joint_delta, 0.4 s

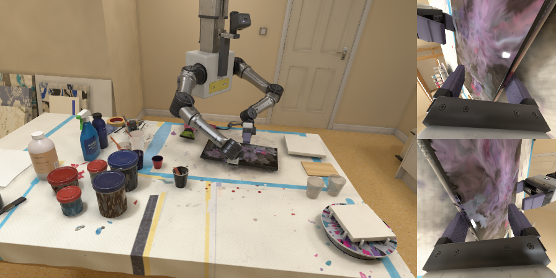R joints 82 55 -105 62 144 -87 -30, 532 -394 50, -29 71 -65, -31 57 76, 79. L joints 74 -2 -98 87 34 -46 142, 494 -241 50, 44 -63 -64, -30 57 -77, 79. Torso joints 373. Base. Camera 1114 -1319 725, -56 68 -48, 75 66 5

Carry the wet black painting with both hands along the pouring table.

R500505502516500508506499 L499492501487503505495499 B500500500
